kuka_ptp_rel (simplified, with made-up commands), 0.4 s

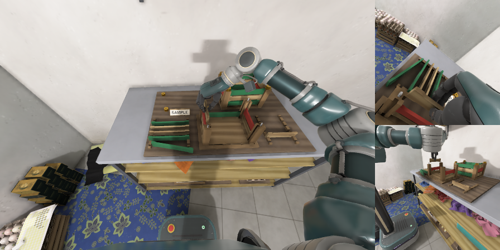R joints 81 49 -71 95 113 -74 -47, 520 -112 987, 0 7 -100, 0 100 7, 3, tips 15 38 124, 23 56 125, 6 56 125, -10 42 56, -22 42 51. Torso joints 641. Base. Camera 130 -29 1359, 63 0 -78, -2 -100 -2

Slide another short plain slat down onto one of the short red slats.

PTP_REL {A1 -0.23, A2 0.26, A3 -0.04, A4 0.37, A5 -0.36, A6 0.21, A7 -0.10}
GRIP(0.0)
